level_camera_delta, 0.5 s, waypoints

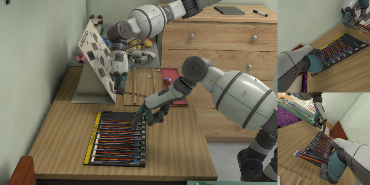R -53 612 1299, 1 100 -6, -6 -6 -100, 8, tips 24 37 133, 26 76 136, 9 56 78. L 80 619 1038, 2 100 -1, 100 -2 2, 0, tips 44 -96 117, 40 -136 150, 7 -50 81. Base. Camera 697, 1 42 91, 100 -3 0

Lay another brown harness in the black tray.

R456518431500507500492t501513495i502489495m500500500 L501500500500500500500t500500500i499500500m500500500 B500500500
